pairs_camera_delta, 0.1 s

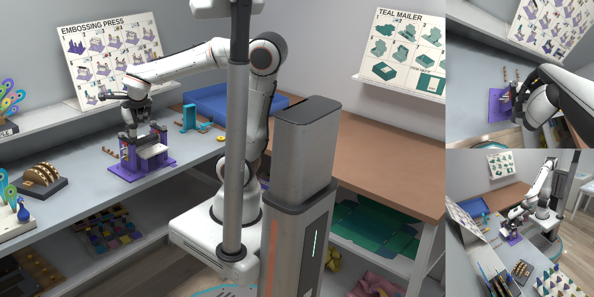R -320 -41 1668, -3 89 46, -28 -45 85, 8, tips 25 45 154, 26 85 156, 9 64 89, -14 61 80, -31 59 72. Base. Camera 889, 2 -89 -46

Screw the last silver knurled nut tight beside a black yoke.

position x=+0 y=+2 z=+1 rotation rx=-0.6 ry=-0.1 rz=+0.1 grip=-8 thumb thumb_x=+1 thumb_y=+6 thumb_z=-1 index index_x=+1 index_y=-6 index_z=-3 middle middle_x=+0 middle_y=+0 middle_z=+0 ring ring_x=+0 ring_y=+0 ring_z=+0 little little_x=+1 little_y=+0 little_z=+1 | base forward=+0 left=+0 turn_left=+0.0
